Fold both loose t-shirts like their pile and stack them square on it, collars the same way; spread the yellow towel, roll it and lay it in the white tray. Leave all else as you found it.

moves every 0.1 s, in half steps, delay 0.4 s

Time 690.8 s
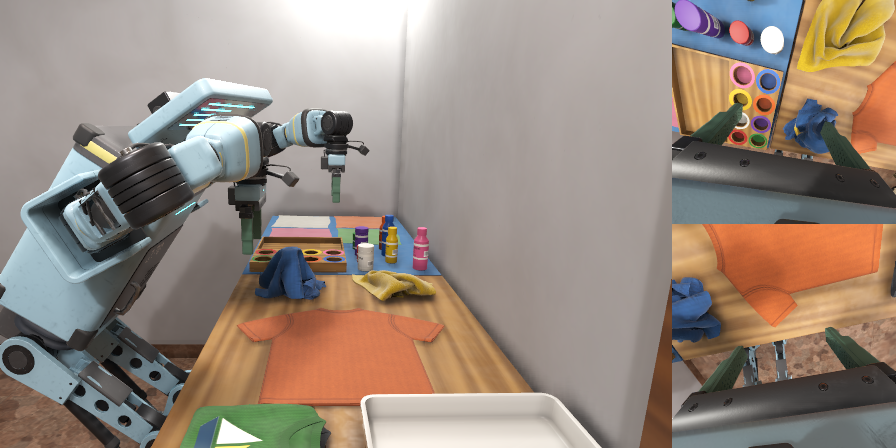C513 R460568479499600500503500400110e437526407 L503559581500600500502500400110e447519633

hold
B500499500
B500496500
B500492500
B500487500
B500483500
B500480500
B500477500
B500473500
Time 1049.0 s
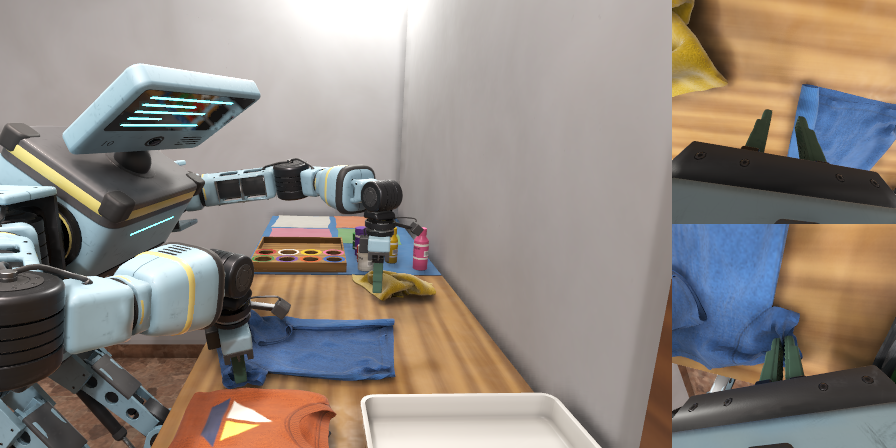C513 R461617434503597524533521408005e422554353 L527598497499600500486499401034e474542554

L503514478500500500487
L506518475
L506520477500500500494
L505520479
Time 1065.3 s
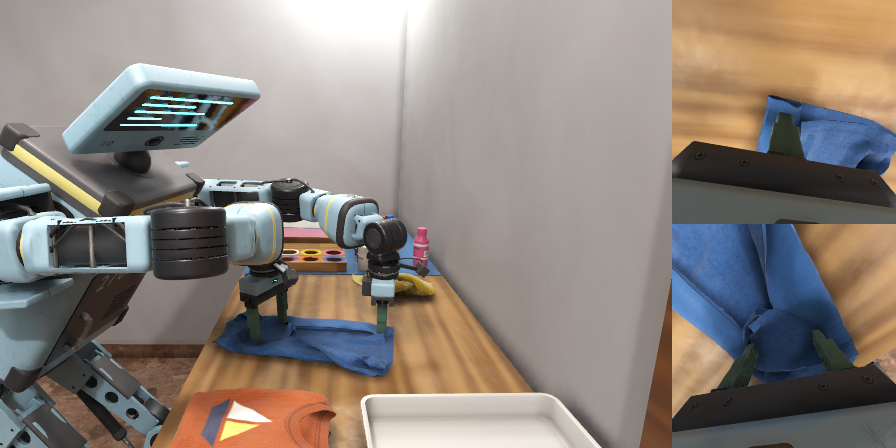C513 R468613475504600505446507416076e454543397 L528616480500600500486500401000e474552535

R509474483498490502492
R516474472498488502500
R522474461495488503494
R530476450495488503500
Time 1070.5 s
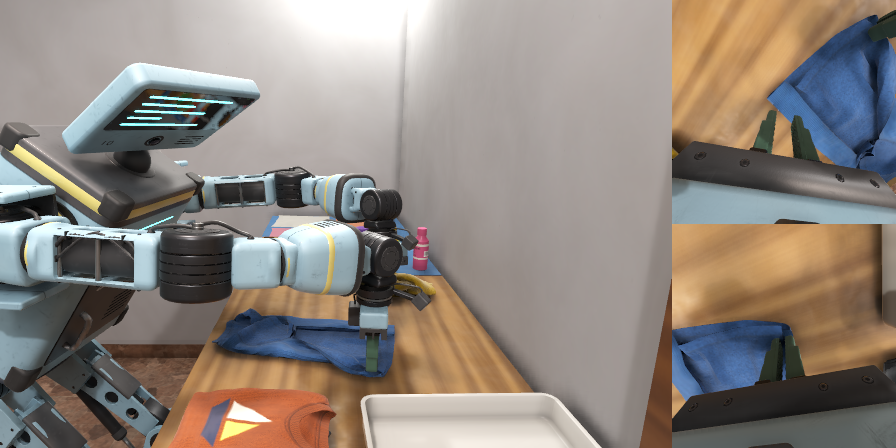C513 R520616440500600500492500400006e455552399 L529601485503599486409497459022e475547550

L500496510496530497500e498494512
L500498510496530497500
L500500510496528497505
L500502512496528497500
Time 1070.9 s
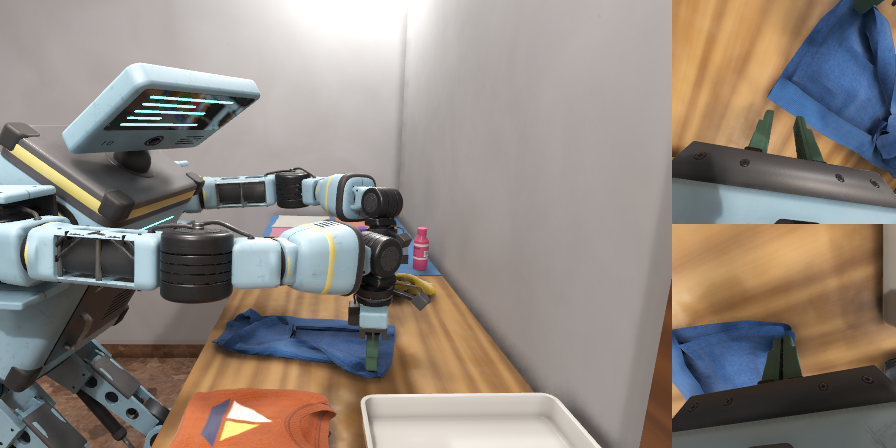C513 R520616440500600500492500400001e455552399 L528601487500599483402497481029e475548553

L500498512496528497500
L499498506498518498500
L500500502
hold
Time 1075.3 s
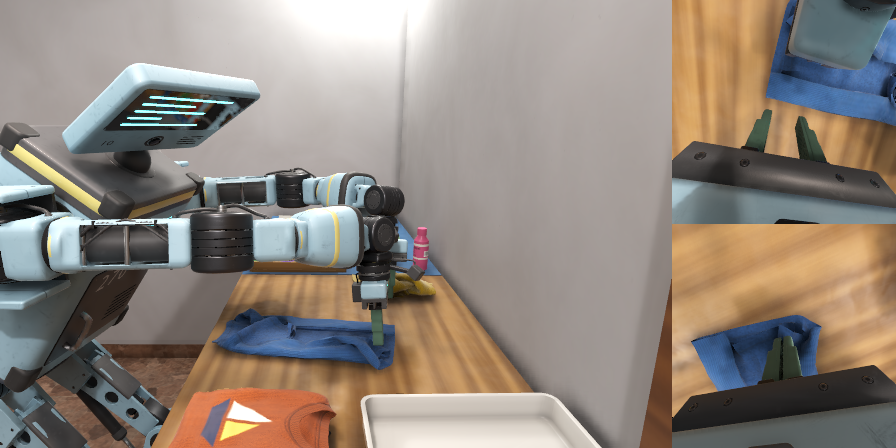C513 R525613458509598484486486402001e458550422 L528600491498598479401500513034e474548557

R501506506500500500506
R501502506500500500506
R501500506
R501500506500500500510
R499500504
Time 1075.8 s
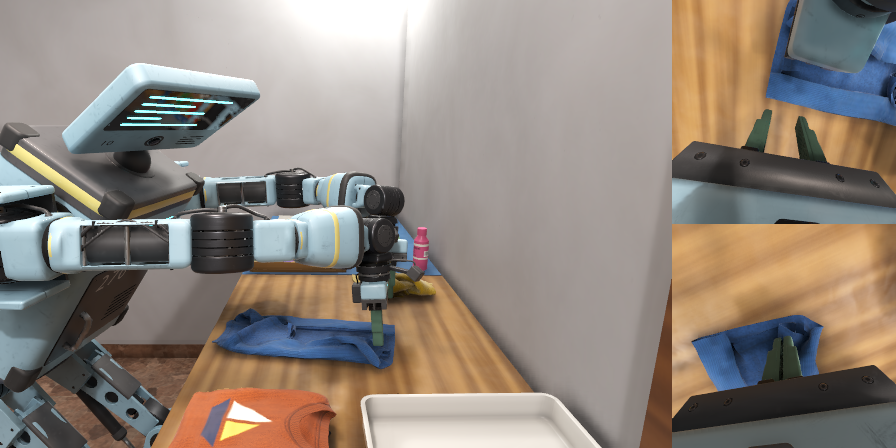C513 R525614459509598485485486402004e458551423 L528600491498598479401500513034e474548557

R500498502
R500492500504500501500
R500486500506500499500
R500478500506500499500
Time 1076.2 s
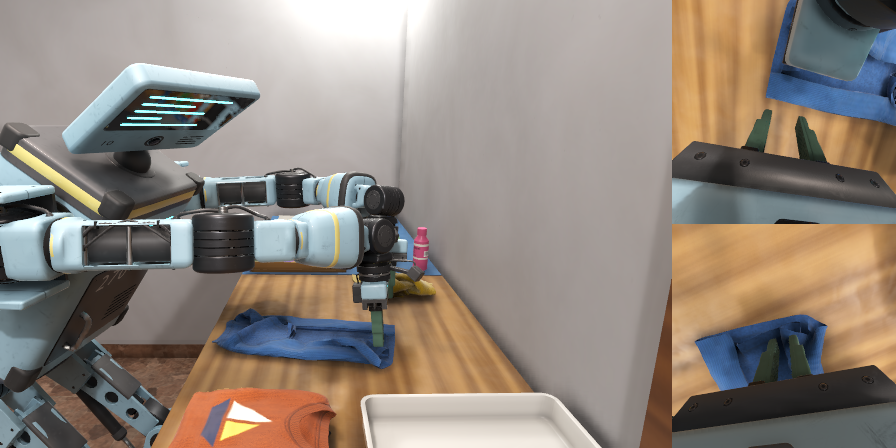C513 R525614460509598485486486402016e458551425 L528600491498598479401500513034e474548557

R500472502506500499503
R500468500506500499500
R500472498506498499504
R499478494512498500500
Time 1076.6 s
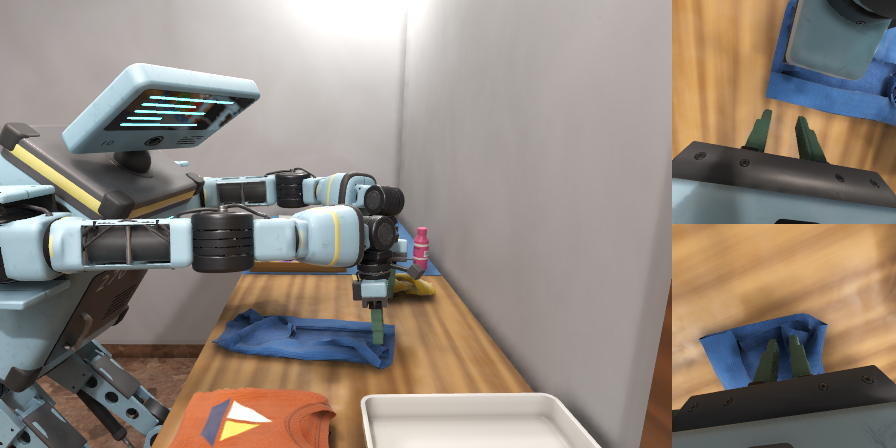C513 R525612461509599487485488402016e458550423 L528600491498598479401500513034e474548557

R498482488518498501503e495484455
R496482473520498499500e494490436
R492484462520498499503e487496423
R489488452522498499500
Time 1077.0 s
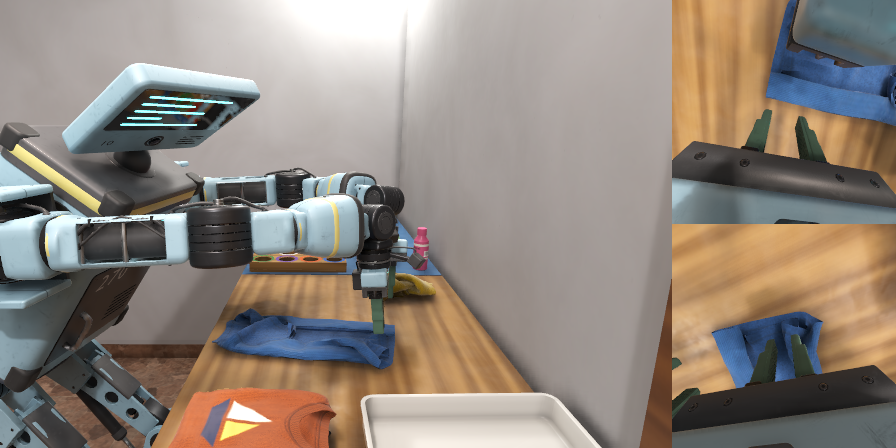C513 R525606461510599491486493401021e458547420 L528600491498598479401500513034e474548557

R490490446522498499503
R489492438520498501500
R489490440518498501500
R492494460512500500500
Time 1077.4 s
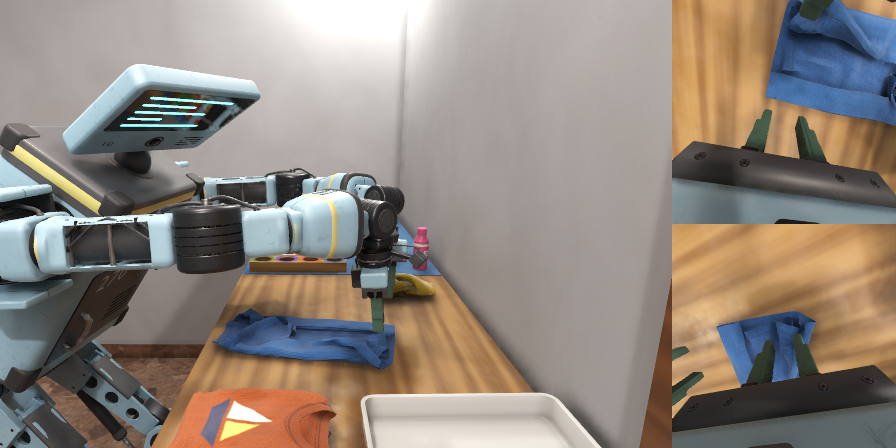C513 R524602455510599506487507401027e456545407 L528600491498598479401500513034e474548557

hold
hold
R500502502
hold
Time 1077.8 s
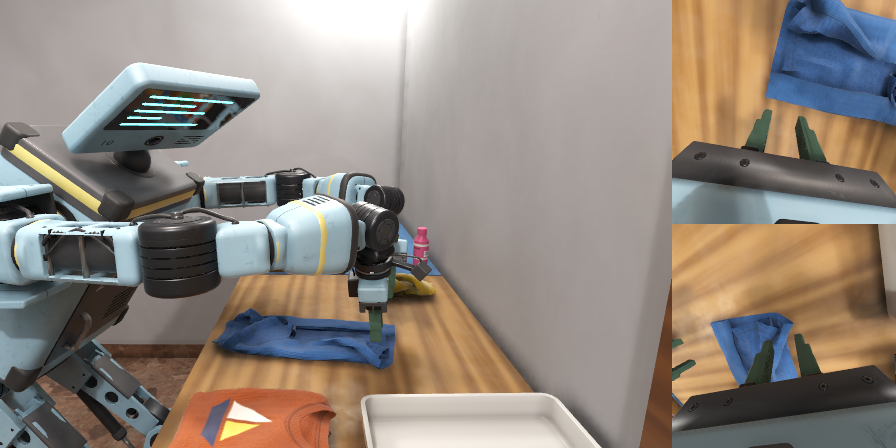C513 R522600443510597521488522403030e451547390 L528600491498598479401500513034e474548557

R499502496501512504500
R497500493501526506500
R495500493501532508500
R495500493501532508500
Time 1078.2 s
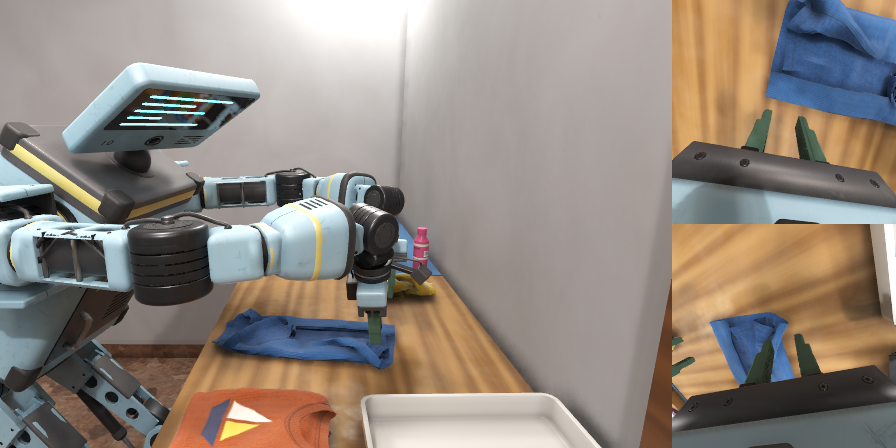C513 R522600441510597523488524404030e451547388 L528600491498598479401500513034e474548557

R495502493501530508500
R497502493501530508500
R497504493503532509500
R497504495503532507500
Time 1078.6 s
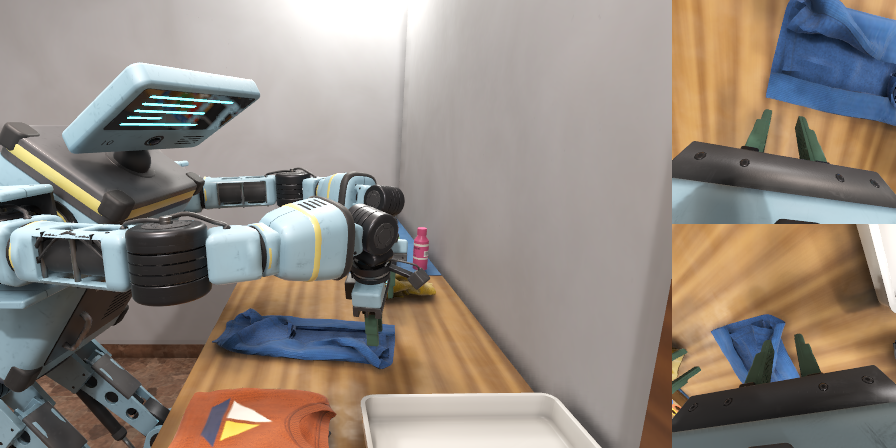C513 R521600440510597522473524407030e450547387 L528600491498598479401500513034e474548557

R497504495501530506500
R497504495501530508503
R496504497501532508500
R498506498501532508500
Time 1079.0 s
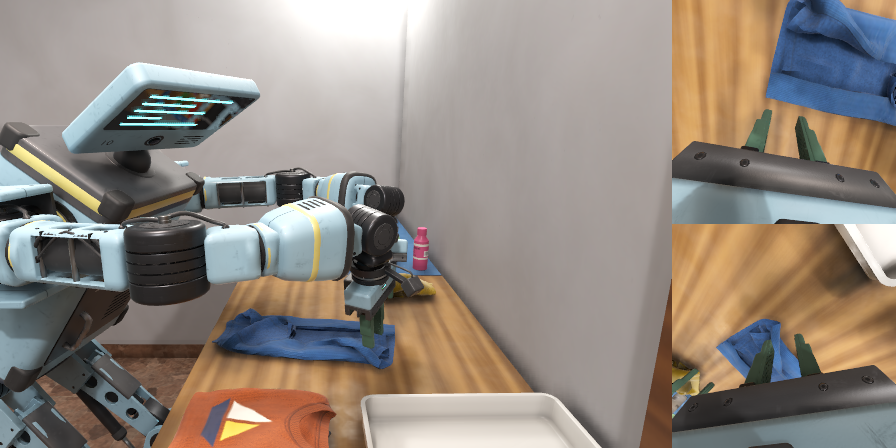C513 R520601439509597521450522416030e450547386 L528600491498598479401500513034e474548557

R498506498501530508500
R496506497503530509500
R498506498503532509500
R498508498501532508500e500492502
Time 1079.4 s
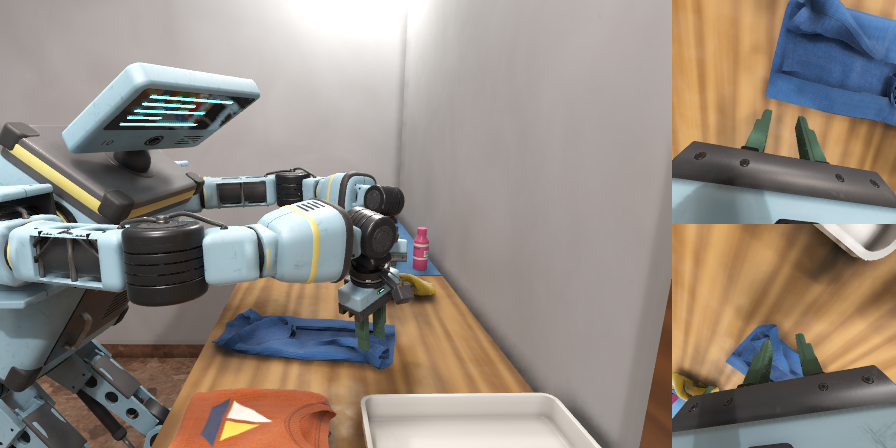C513 R519602438508598520431520431033e450547386 L528600491498598479401500513034e474548557

R498508500501530508500e500496502
R498506500501530506500e500498500
R500508498501530506500
R500508498501530508500
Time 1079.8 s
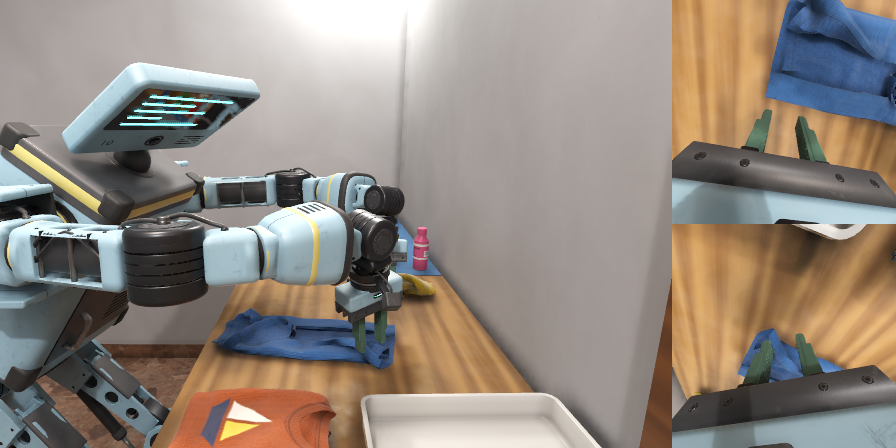C513 R519603437506598519415516449033e450547386 L528600491498598479401500513034e474548557

R500510500503532509500
R500510500503532509500
R498510500501530508500
R498510502501530508500
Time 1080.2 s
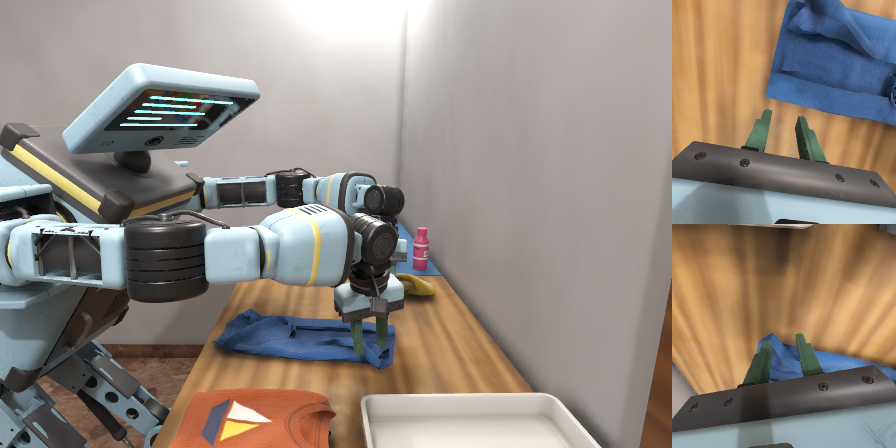C513 R519605437506598519405511470033e450546386 L528600491498598479401500513034e474548557

R500510502501532506500 L500502498
R500512500501530506500
R500520500501518504500 L501504496
R501526504 L501506494502500500500
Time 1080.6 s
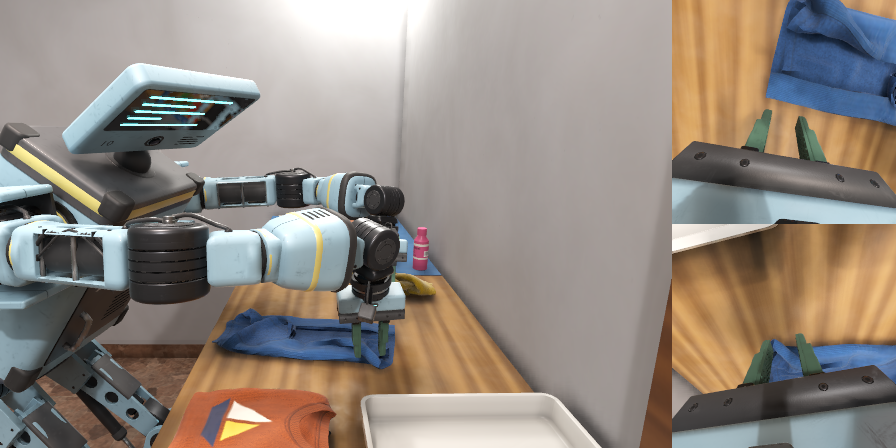C513 R519607437504598519400505494033e450547387 L528600491498598479401500513034e474548557

R501528506 L499508492
R501524508 L499508492
R502514512 L499510492
R504504517 L500512490
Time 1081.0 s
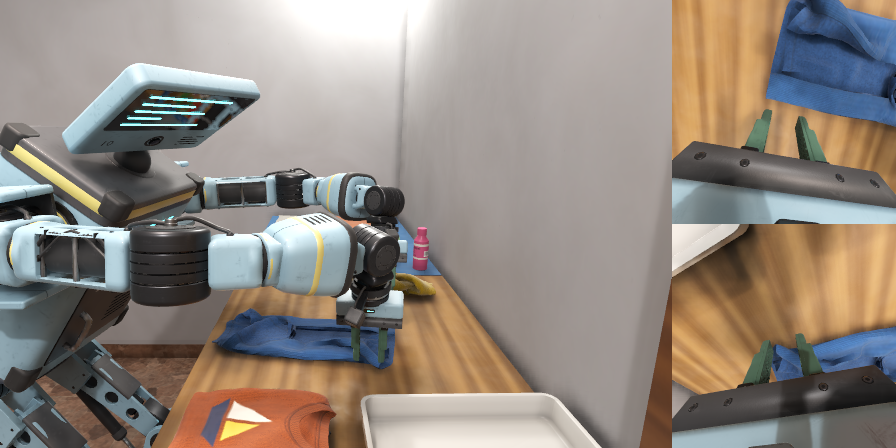C513 R518610437503598519401500514033e451548387 L528601490498598479401500513034e474549556

R503500521 L500512488
R502500525 L502512486
R504500529 L502514486
R505500531 L500514486
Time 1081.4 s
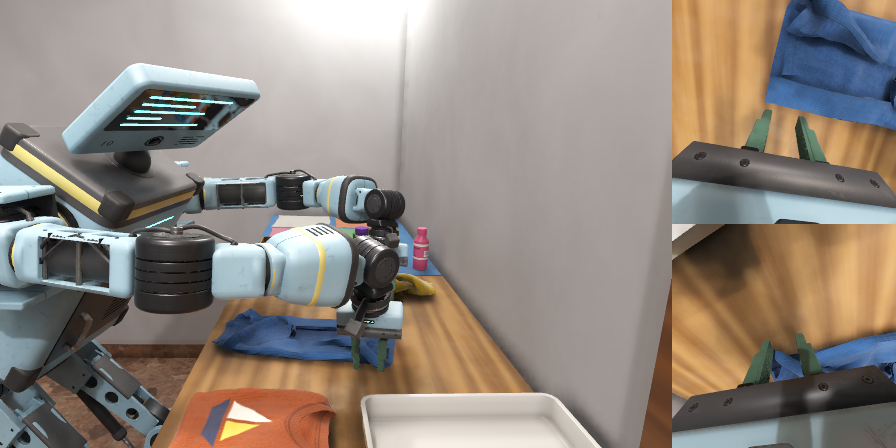C513 R519615439503598519401500514033e451551389 L528602489497598480401500513034e475549554

R505500531 L500514486502500500500
R504500529 L500516486
R504500527 L500516486
R503500523 L500514486
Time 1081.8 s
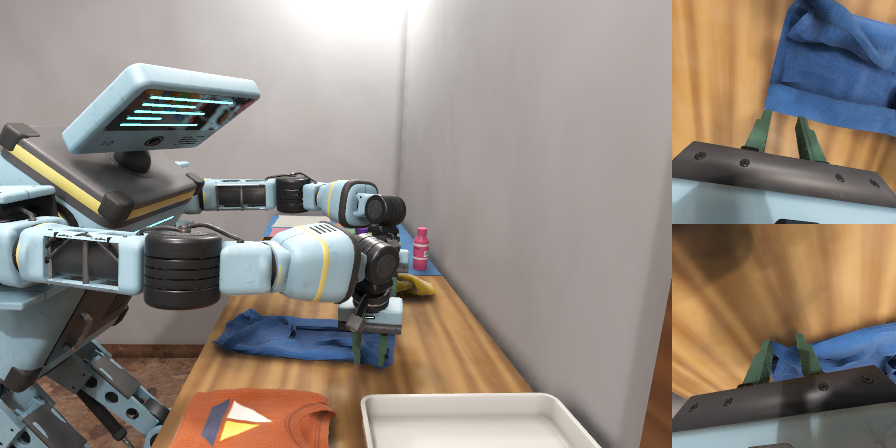C513 R519615444503598519401500514033e453551393 L529605486497598480401500513034e475551551

R502498516 L501508492
R502498510
hold
hold
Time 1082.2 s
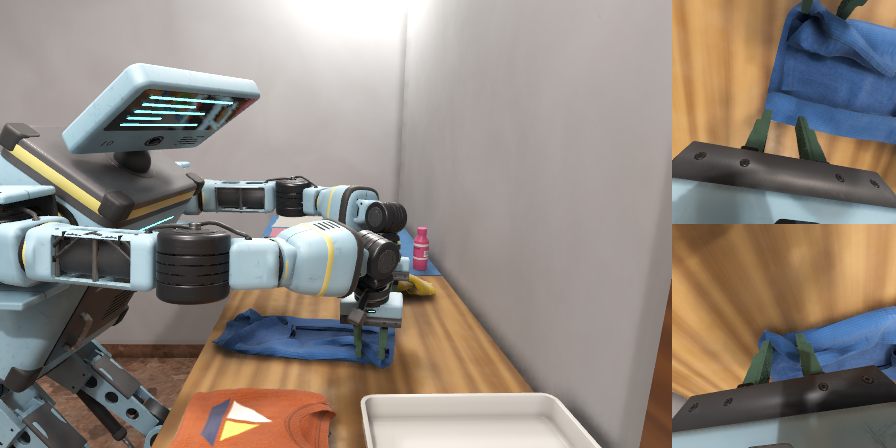C513 R520615451503598519401500514033e455551398 L529609483497598481401500513034e475553548

hold
R500504500 L500508500
R500508500 L500518500
R500510500 L500522500
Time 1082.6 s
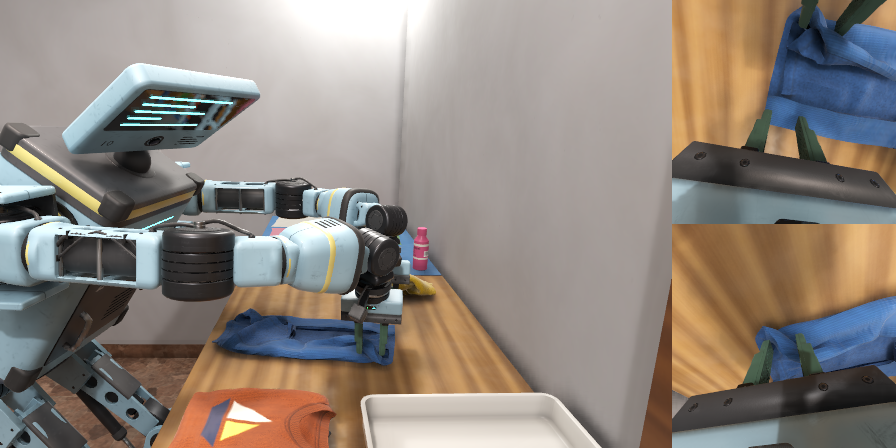C513 R521615453503598519401500514033e455551400 L529610482497598481401500513034e475553547

R500508500 L500522500
R500508500 L500522500
R500508500 L500520500e500502498
R500506500
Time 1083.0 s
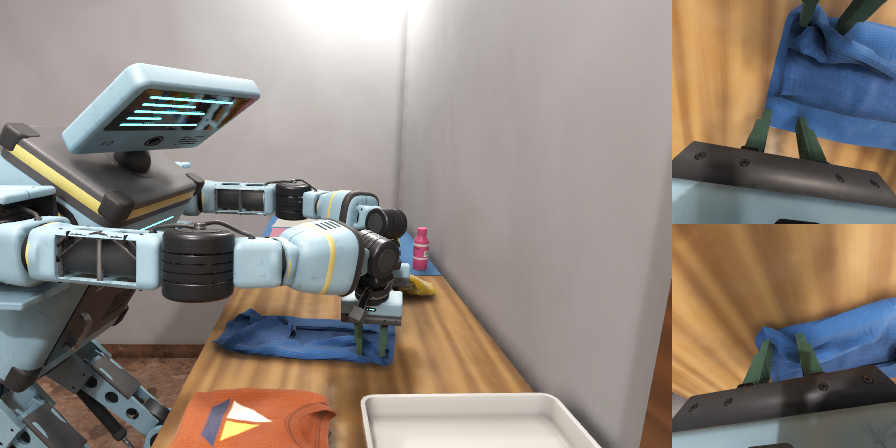C513 R521616453503598519401500514033e455552400 L529612482497598481401500513034e475554547

hold
L500502500
hold
R500502500500500500495 L500502500500500500494
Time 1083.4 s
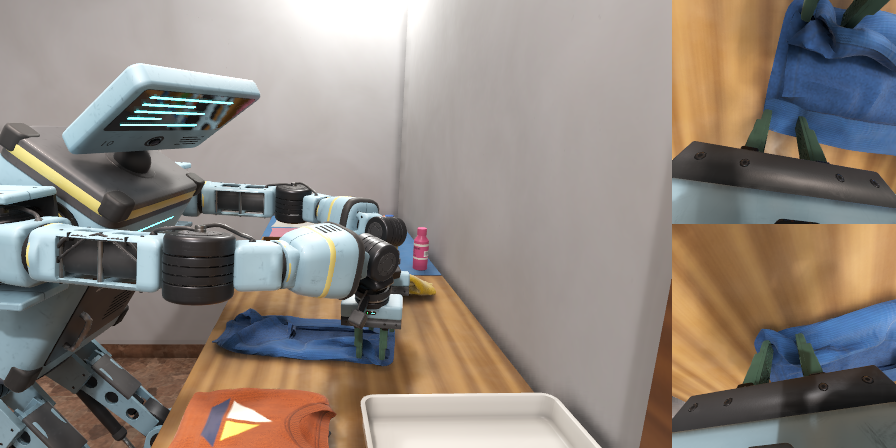C513 R521617453503598519401500514033e455553400 L529616482497598481401500513034e475556546

L498502500
R498500500500500500492 L498502500500500500490
R496500501 L496502501
R496500501500500500496 L496502501500500500495
R496500501 L496502501
R496500499500500500495 L496502499500500500494
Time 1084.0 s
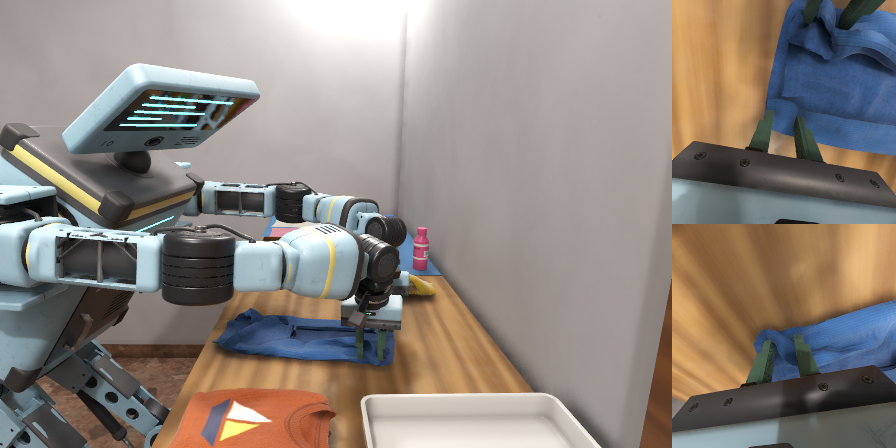C513 R521617453503598519401500514028e455553400 L529616481497598481401500513028e475556546

L496502499
R498500500500500502496 L496502501500500500496
R496500501
R496500501500500500497 L498502502500500500497
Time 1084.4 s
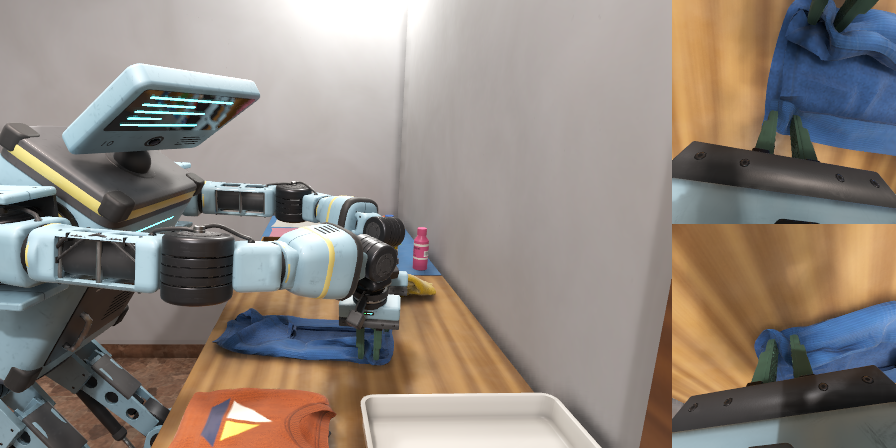C513 R520617454503598519401500514018e455553399 L528616482497598481401500513019e475556547

R496500499 L496502501
R496500499 L494502499
L496502499
R498500502 L496502499
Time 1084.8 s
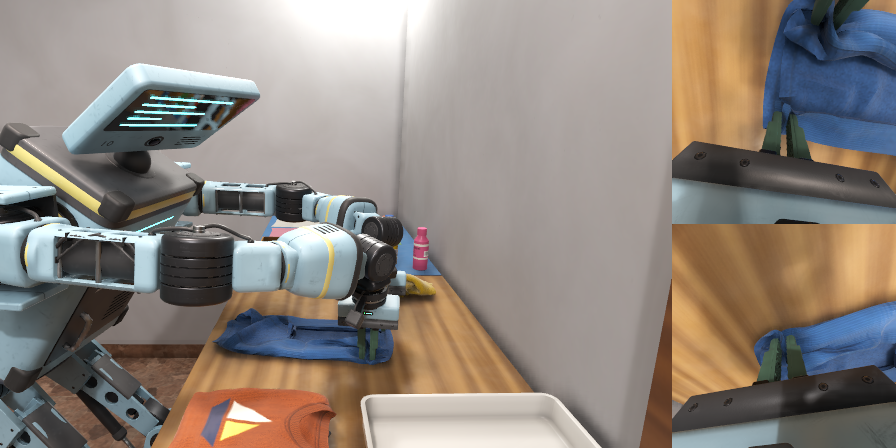C513 R519617454502598519401500514009e455553399 L527616482498598481401500513009e475556548

hold
R498500500
hold
hold
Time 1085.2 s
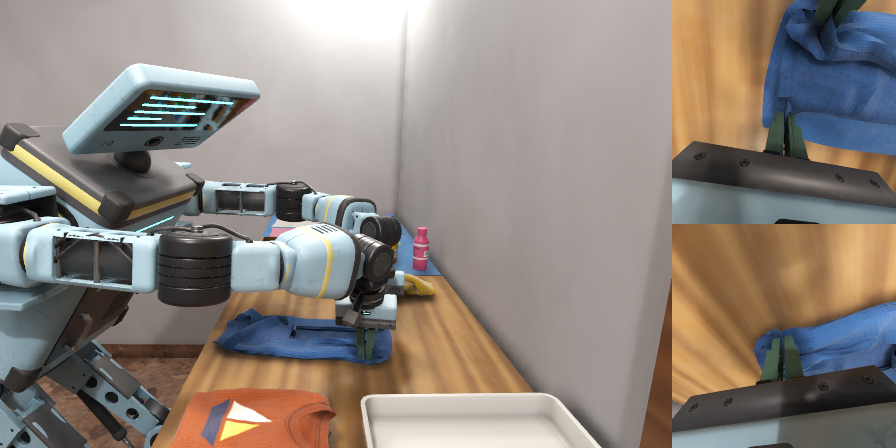C513 R518617454503598519401500514004e455553398 L526616482498598481401500513004e475556549

hold
hold
R498488502498500498500 L496488501500500498500
R494476501499502494500e494476485 L494474501499498496500
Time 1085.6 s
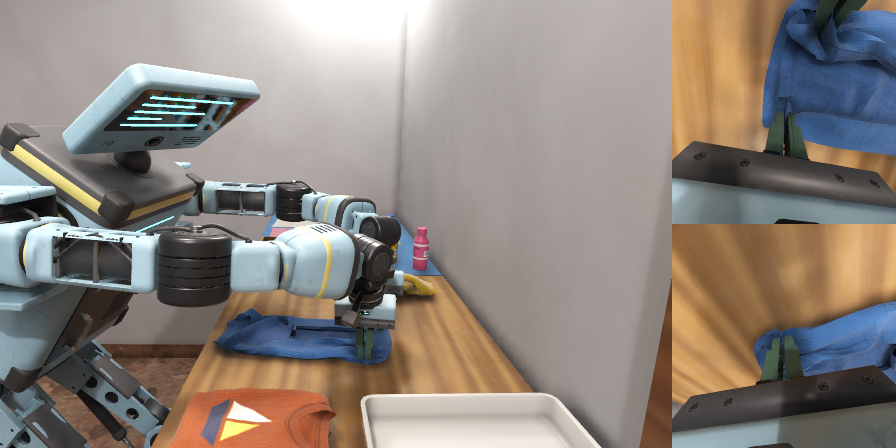C513 R518617454503598519401500514004e455552398 L526616482498598481401500513004e475556549

R492470501499502494500 L492468501499498494500
R490472500499500494500 L490468500499500494500
R490474500499500494500 L488468500499500494500
R488474500499502494500 L488468502499498494500
R488472502499502494500 L484470502499498494500
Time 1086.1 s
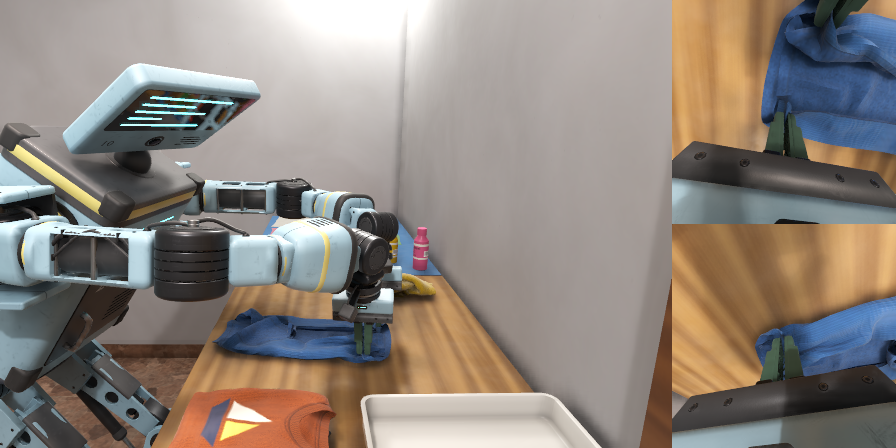C513 R517614454506598518401503514004e454550396 L525613482500598481401502512004e475554551

R488474502 L485472504
R491486503500500498500 L490484502500500498500
hold
hold
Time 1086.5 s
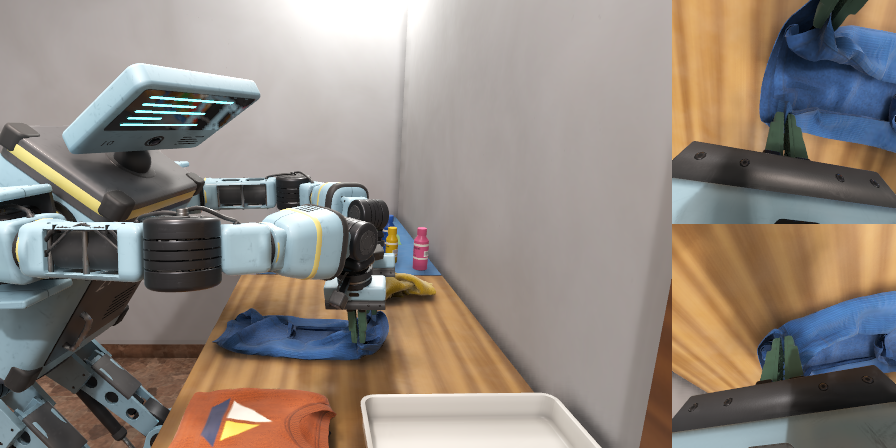C513 R515608454510598517401508515004e453546393 L522606482505598480401508512004e474550556

R500500498
hold
hold
hold
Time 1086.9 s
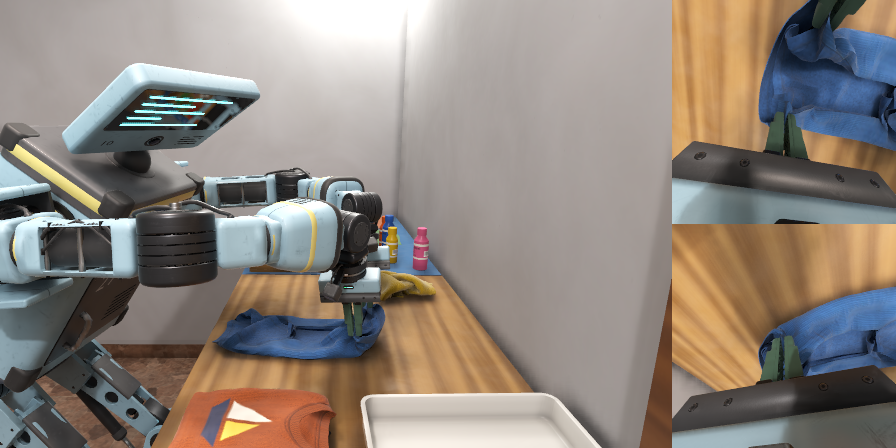C513 R513605454512598517402509515004e452543391 L520603483507598480401509512004e474548559

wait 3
R490486502499500496500 L490484500499500496500
R479472503499502492500 L477468503499498492500e494472523
R473466504499502492500 L469460503499498492500
R471468504499502494500 L467466505499498494500
R471472504499502494500 L467468503499498494500
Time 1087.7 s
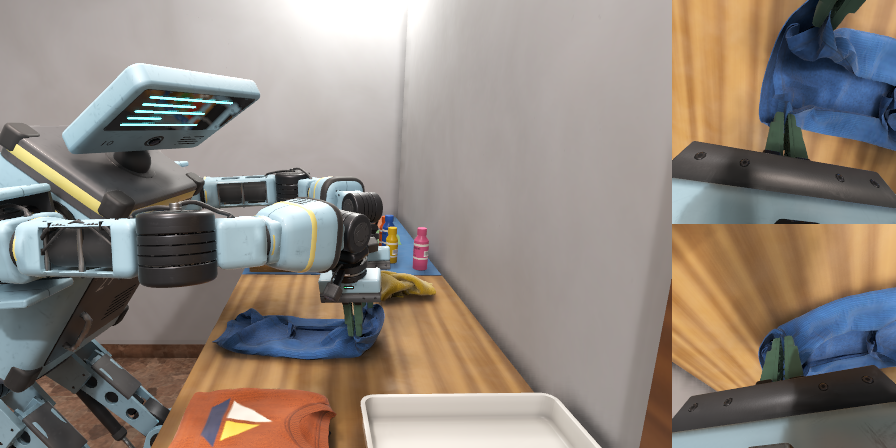C513 R513605454512598517402509515004e452543391 L520603483507598480401509512004e474548559

R469474503499502494500 L467470505499500494500
R467476503499500496500e486472486 L463472504499500496500
R465476505499500496500e486474486 L461474506499498496500
R465480505499500496500e486482484 L459478506501498496500
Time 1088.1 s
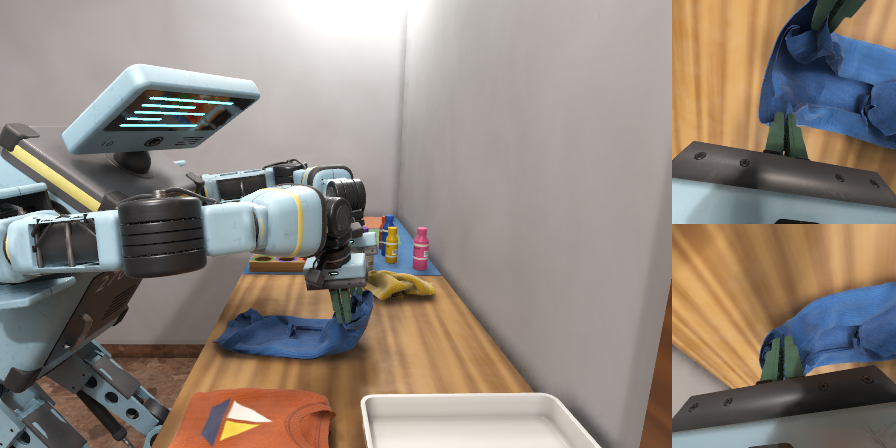C513 R507598455518597516403515516004e449539387 L514595484513597479402515510004e472543564

R465482505499502496500e488486486 L459480504501500496500
R463484504501502496500e488484488 L457482504499500496500
R461486506501500496500 L457484506499500496500
R461490506 L457488506
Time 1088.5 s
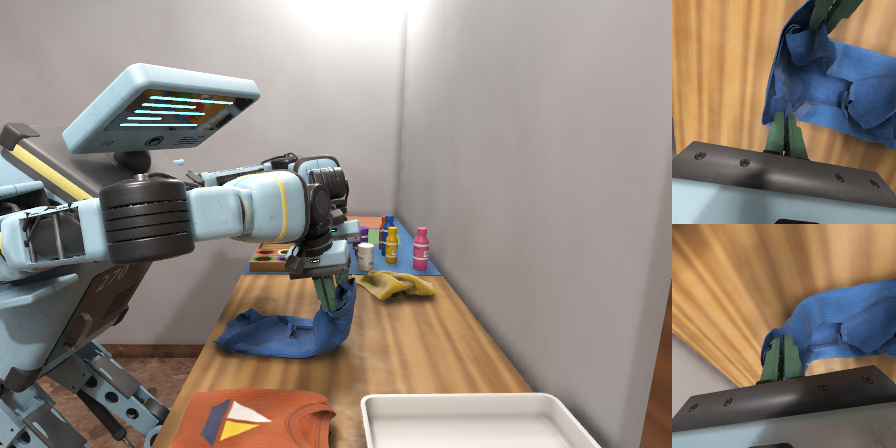C513 R500593456522596516403519517004e446534383 L505589485517596479402519509004e471539569

R463492504498500498500 L457492506500500498500
R463496504 L457496506
R461498506 L455498505e492486511
R461500506500500500500 L455500505500500500500
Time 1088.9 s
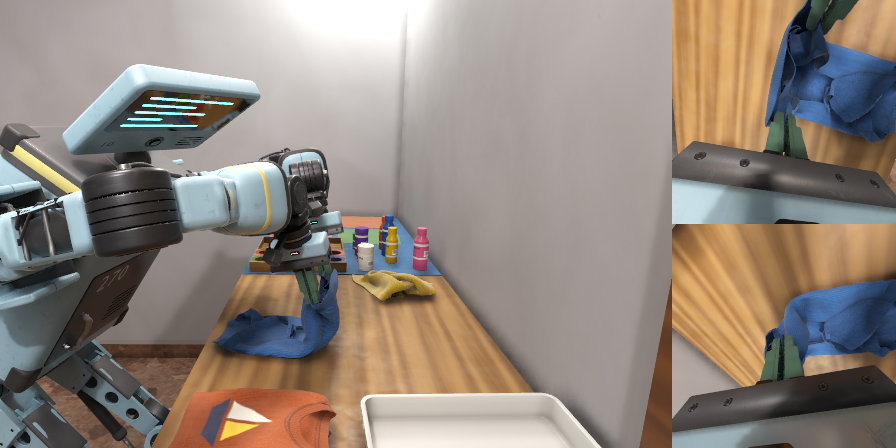C513 R491589457525596516404522517004e443530380 L496585486520595478403523509004e469536573

R461504504 L457504506
R463508504 L459506506
R463510504e496494497 L459510506
R465512505e496492497 L459514506500500502500
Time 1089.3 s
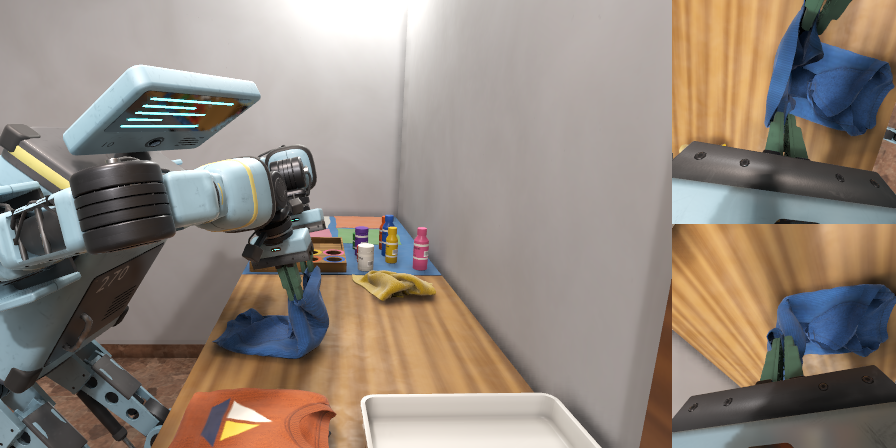C513 R483589458526595515404523517004e441529378 L486584487521595479403524509004e467534576

R465514505500500502500 L461518504
R467518505 L463520504501500504500
R469520505502500502500 L463522504
R471522504501500504500 L465526505499502504500
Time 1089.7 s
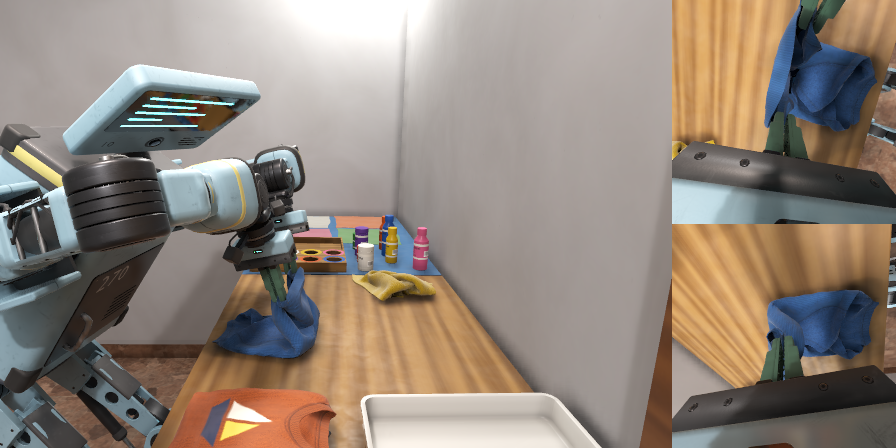C513 R475590459526595515404523517004e440528377 L477586488521595478403524509004e466534578

R471524504 L467528503499502504500
R473526504499498504500 L471528504501500504500
R475526502501498506500 L471530504501500504500
R480528501501498506500 L475534504501502506500
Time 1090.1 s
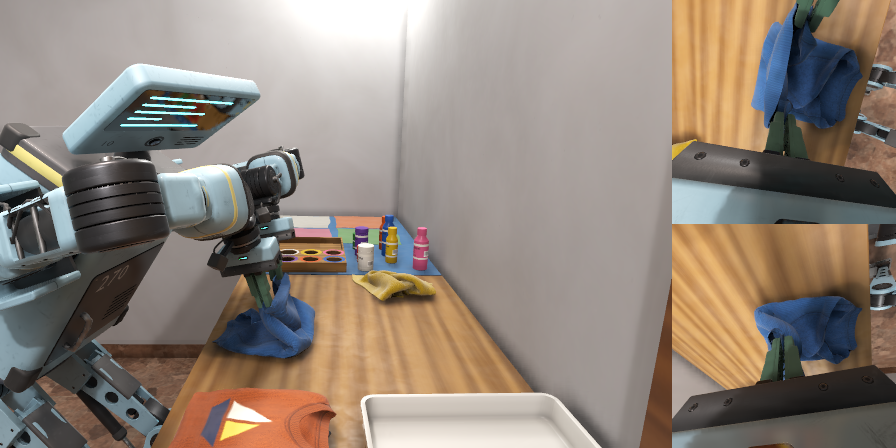C513 R468594460525596516404522518004e440528377 L469591489519596479403522509004e466535578

R481530503501500506500 L477536503501502506500
R483532504501500506500 L481536503501502506500e505516497
R486534502501498506500 L484536502501500506500e503514496
R488534500501498506500 L486538502501500506500
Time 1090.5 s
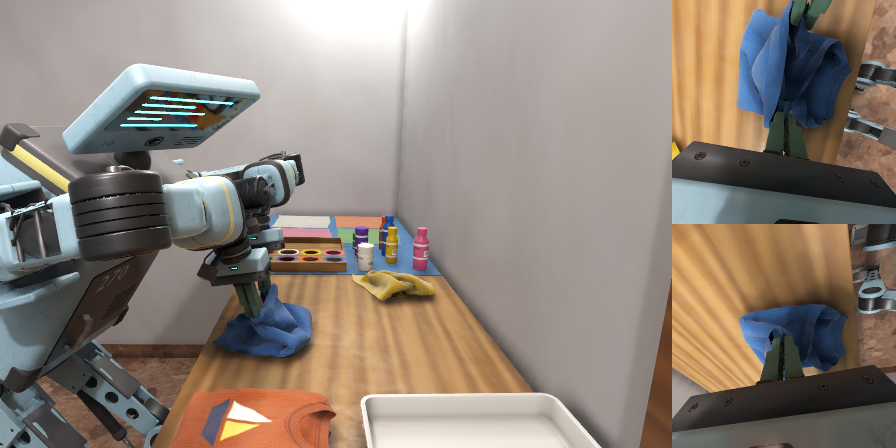C513 R462599461521596516403518517004e441531377 L462597490516596479402518510004e467538578

R490532500501498506500 L488536502501502506500
R496518501e503508505 L494522501
R498506500500500502500e500496500 L498508500500500502500
L500500500
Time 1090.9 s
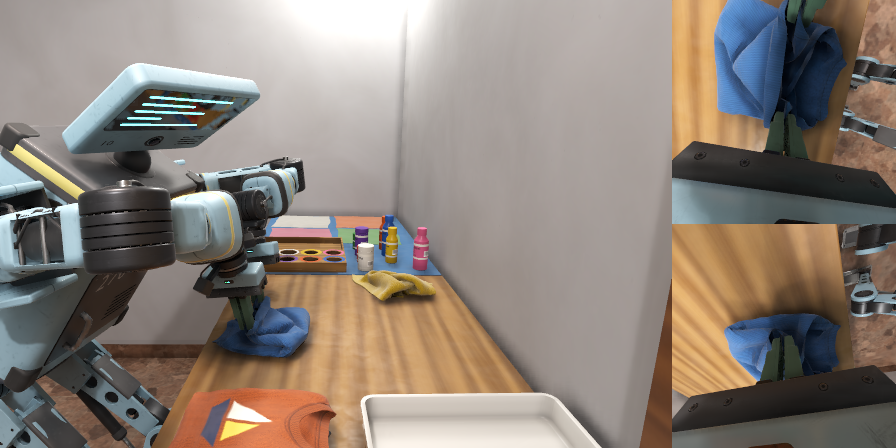C513 R459607461516597517402514516004e443535377 L459605491511597480401514510004e468542578

R500500500
hold
hold
R498506500 L498506500
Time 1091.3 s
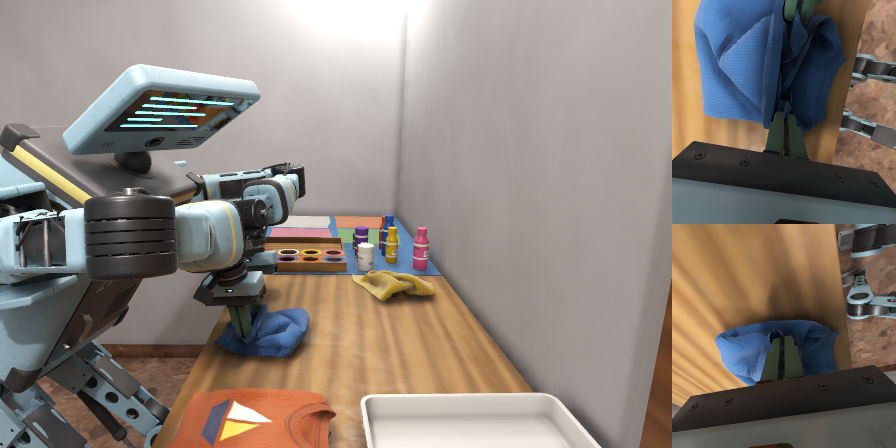C513 R457610461514598517402511515004e443537377 L457609491508598480401511511004e469545577

R496510501 L496512501
R496512501 L496516501
R496512501 L496514501
R496510499 L494510501
R496506499500500502503 L494506499500500502504
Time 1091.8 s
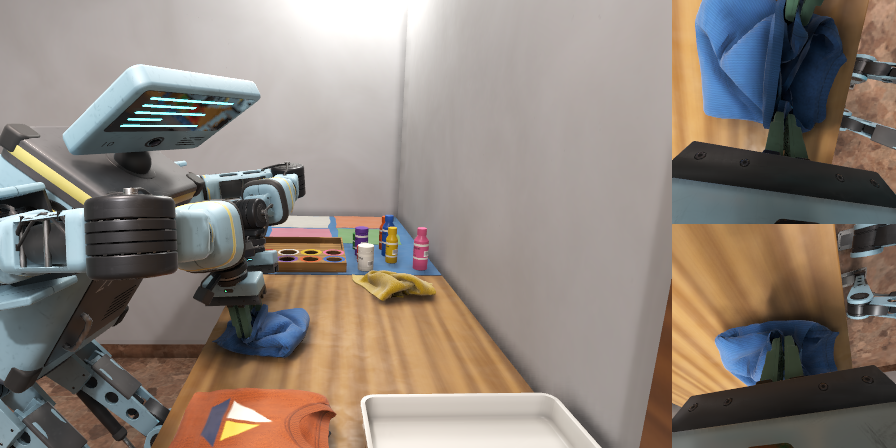C513 R457610461514598517402511516004e444537377 L457609491509598480401511511004e469546577

R496502501 L496502499
R496502501500500500506 L496500501500500500505
R494500501 L494500501
R494500499500500500506 L494500501500500500505
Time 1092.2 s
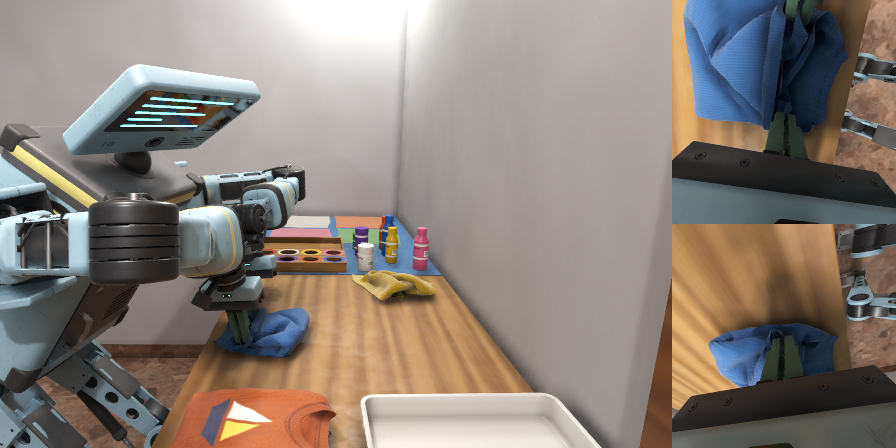C513 R456613462514598517402511515004e444539378 L456612491509598480401511511004e469548577

R496500499 L496500501
R496500501 L496500501
R494492501501500504500 L494494501501502504500
R492484501501498508500 L492486499501502508500
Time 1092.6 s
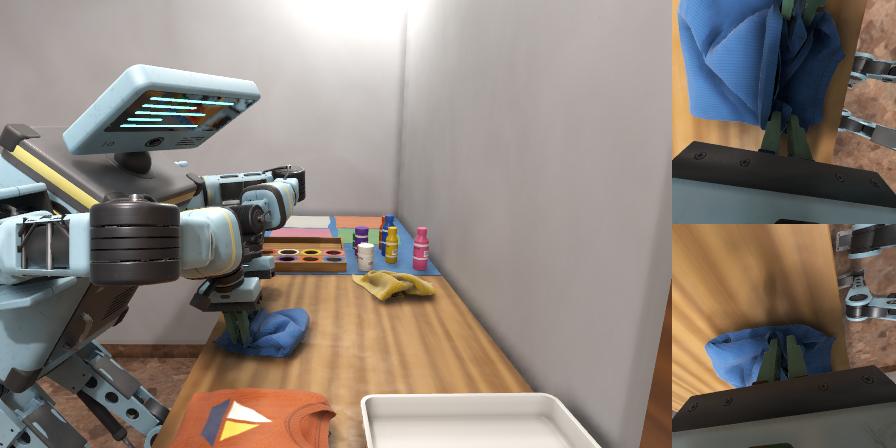C513 R455613462513598517402510515010e444539378 L455612491508598480401510511011e469548577

R494476501501498508500 L494476499501502508500
R496468501503498509500 L496470501501502508500
R498460498501498508500 L500460502501502506500e495474505
R503452496501498506497 L506454503501500506497e495466507
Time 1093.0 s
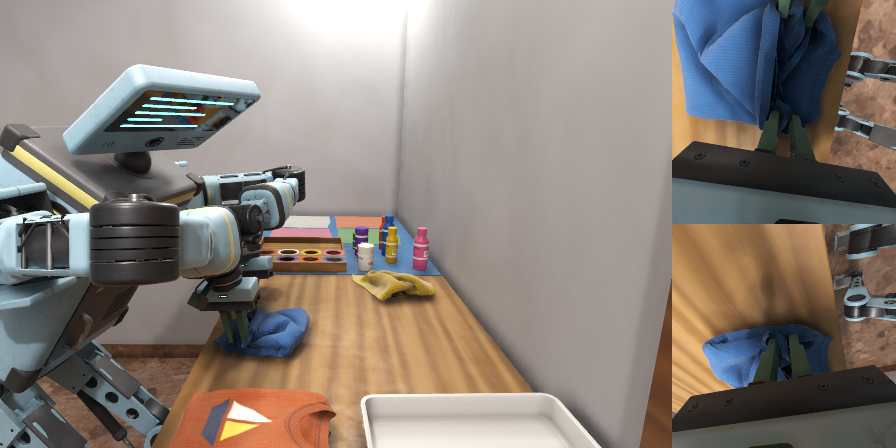C513 R454613462512598517402509515016e444539378 L454612492507598480401509512016e469548577

R507454495501500504500 L510454502501500504500
R511460494501500504500 L512460502501500504500
R515474494 L516472500499500504500
R517486496502500500496e494490497 L520486499498500502496
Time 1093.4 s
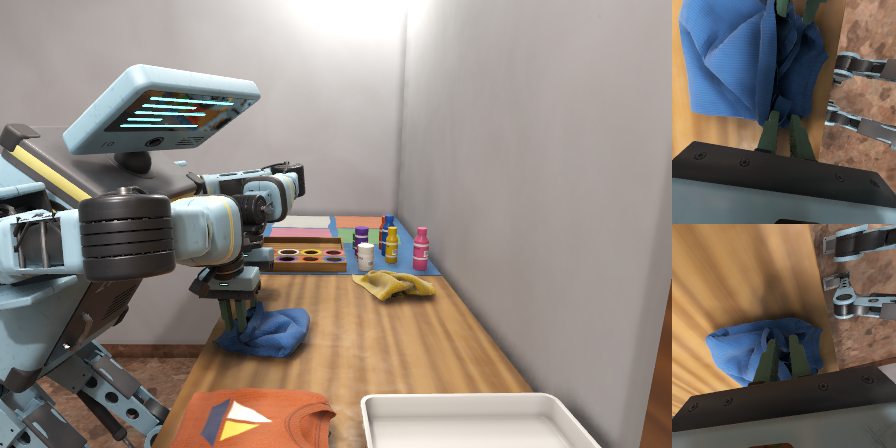C513 R453606462505598518401503514016e443536376 L453605492501598481401503513016e468544578

R521492497 L525494498
R525494496 L531494497498500500500
R529496496502500500500 L535494493
R533496497 L539496494498500500500
